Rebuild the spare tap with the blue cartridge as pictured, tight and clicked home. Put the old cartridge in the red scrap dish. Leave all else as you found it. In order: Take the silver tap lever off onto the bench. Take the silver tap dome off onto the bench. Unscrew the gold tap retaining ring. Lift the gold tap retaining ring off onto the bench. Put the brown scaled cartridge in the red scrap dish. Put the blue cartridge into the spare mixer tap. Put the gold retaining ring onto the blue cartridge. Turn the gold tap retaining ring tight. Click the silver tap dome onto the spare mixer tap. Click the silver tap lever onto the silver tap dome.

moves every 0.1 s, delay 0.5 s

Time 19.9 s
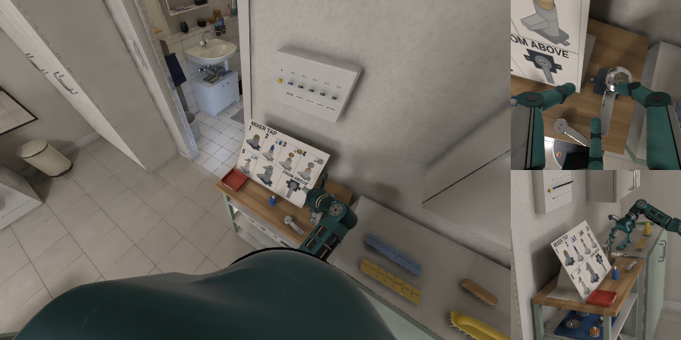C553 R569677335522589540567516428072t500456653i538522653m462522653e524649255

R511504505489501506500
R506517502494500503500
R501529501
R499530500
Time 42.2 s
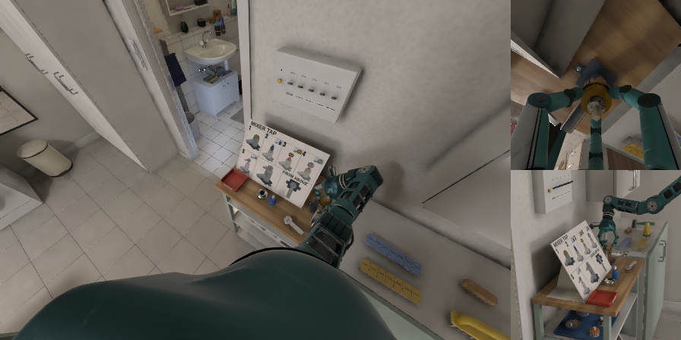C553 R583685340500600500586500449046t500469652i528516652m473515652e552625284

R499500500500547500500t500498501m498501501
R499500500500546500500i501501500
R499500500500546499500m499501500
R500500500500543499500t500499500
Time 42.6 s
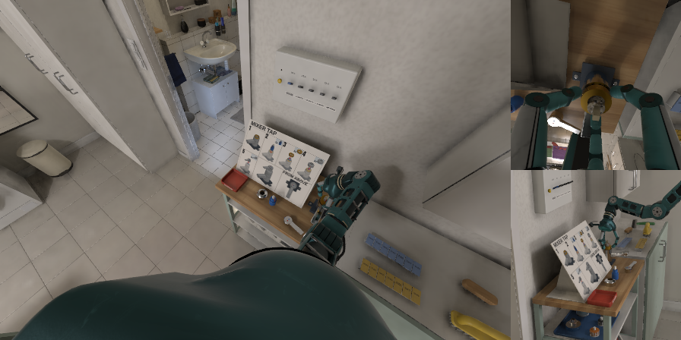C553 R583685340500600500551500414052t500466652i530517653m471517652e547632278

R500500501501527500500
R500499501501510500500
hold
hold
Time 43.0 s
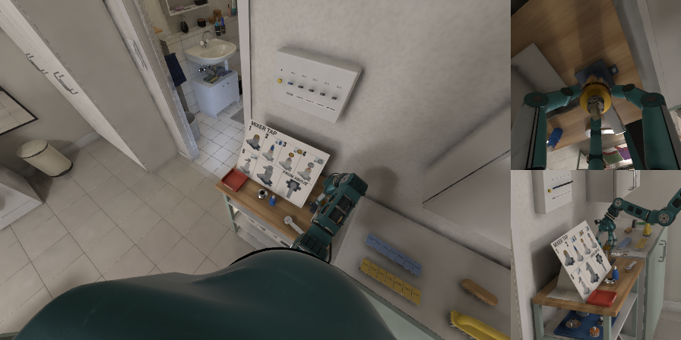C553 R583685340500600499484499401056t500464653i531518653m468518653e539639274

Rt500503500i497498500m502499500
R499501500t500505500i495497500m504498500
Rt500505500
Rt500504500i497498500m504498500
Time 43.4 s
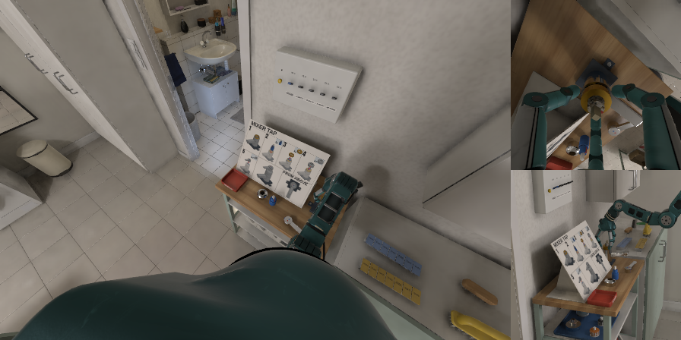C553 R583685340500600501453501412057t500463652i532518653m468518652e535640273

Rt500503499i495497498m504498499
Rt500509497i487493495m511493496
R500500500500496500500t500515494i480489491m518490492
R500499500499478500500t500514495i482490492m516491493
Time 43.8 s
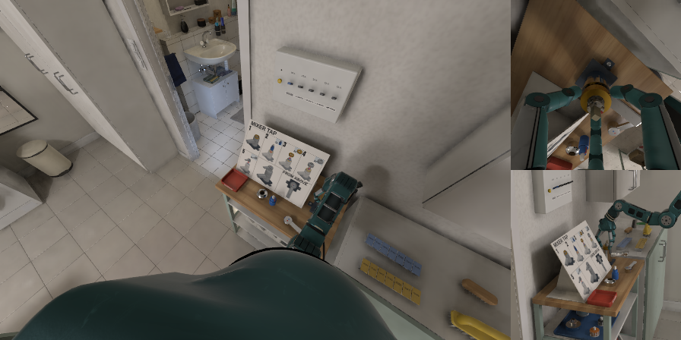C553 R583685340500600500453500412050t500467652i528516653m470517652e535641273

R500499499499459500500t500512496i484491493m514492494
R500499499500451500500t500511496
R500499500501449500500i485491494m513493495
R500499500501448501500i486492494m512493495
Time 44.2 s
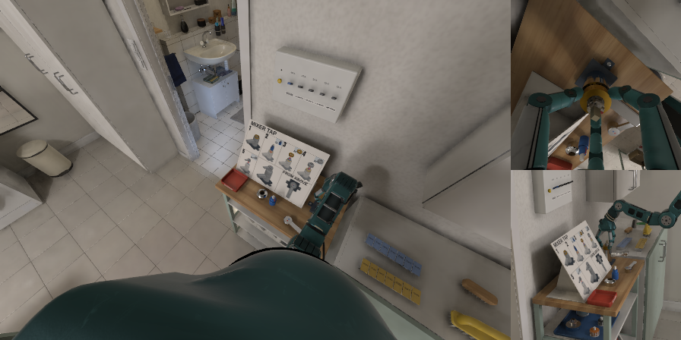C553 R583685340500600500454500411043t500470652i526515652m474515652e535641273

R500499500500448501500
R500499500500449500500
R499499500500452500500
R499499500500470501500
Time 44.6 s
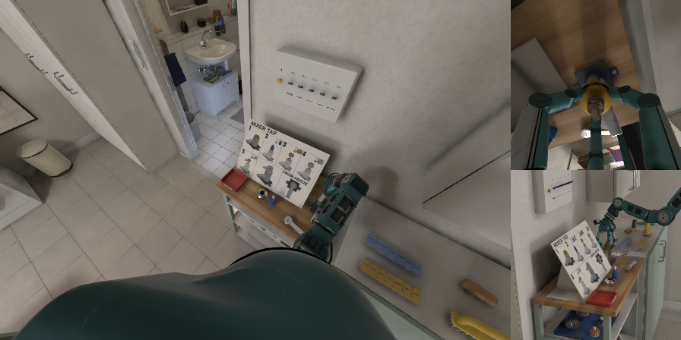C553 R583686340501600499510499401043t500470652i526515652m475515651e539638273

R499499500500489501500
hold
hold
R499499500500501499500t500508498i489493496m510494497
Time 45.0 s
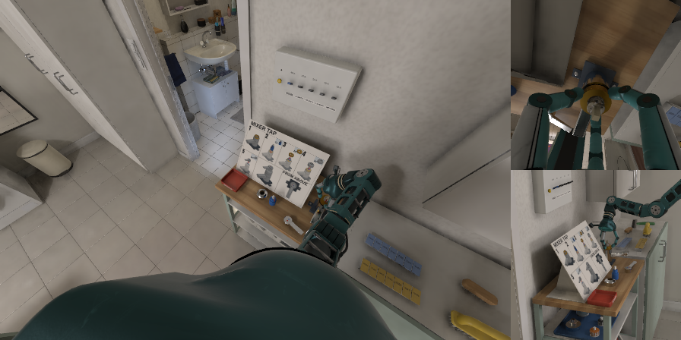C553 R583685340501600500577500436043t500470652i526515652m475515651e549630280

R499499500500503499500t500503499i496498499m503498499
R499499500500509500500t500499500i501500500m499500500
R499499500500517500500t500499500
R500500500500530500500t500498500i501501500m499501500
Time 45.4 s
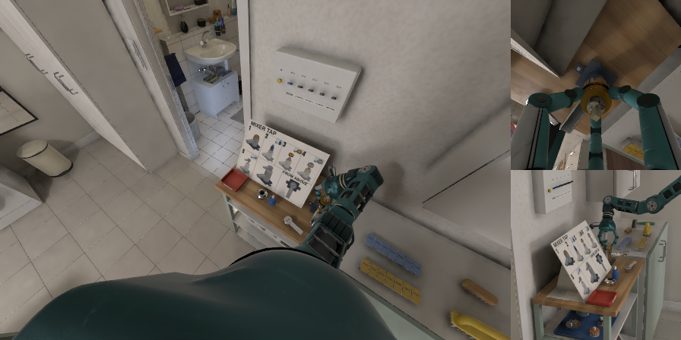C553 R583685340500600500587501451043t500470651i526515652m475515651e552624284

R500500499500541500500t500497500i501501500m498501500
R500500499500546500500t500497500i502501500m497502500
R499500500500546500500m498501500
R500500500500546499500t500498500i502501500m498501500
